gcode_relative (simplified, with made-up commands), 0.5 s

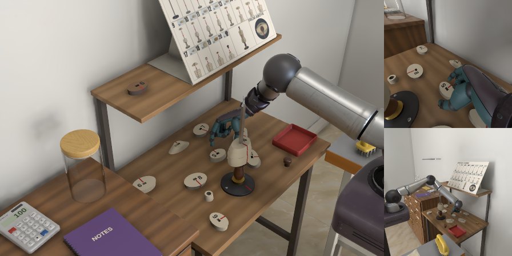R 626 -31 56, -20 47 -86, 92 40 0, 38, tips 15 10 125, 15 83 126, 6 44 74, -10 40 66, -22 39 60. Base. Camera -146 976 1070, 54 -59 -60, -74 -67 0

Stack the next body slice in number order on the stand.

G91 G1 X11.5 Y5.2 Z-29.0 A0.0 B0.0 C0.0 S36.3
M100 (thumb) 0.1 0.1 -0.3
M100 (index) 0.2 0.1 -0.1
M100 (middle) 0.0 -0.5 1.1
M100 (ring) 0.0 0.6 0.4
M100 (little) 0.8 0.0 -0.1
